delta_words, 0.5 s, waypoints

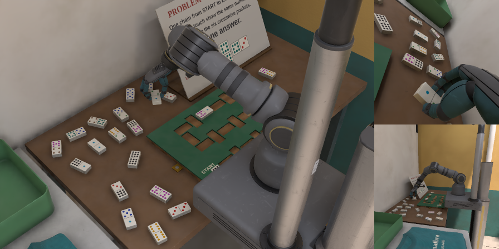R -97 953 1090, 0 100 1, -98 0 -20, 22, tips 13 22 104, 17 56 105, 3 56 105. Base. Camera 1017, 0 70 71, 100 0 0

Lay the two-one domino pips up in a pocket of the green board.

R right 52 up 2 near 57 tipnear 1 ccw 43 close 14t501517495i500489497m500493498 B500500500
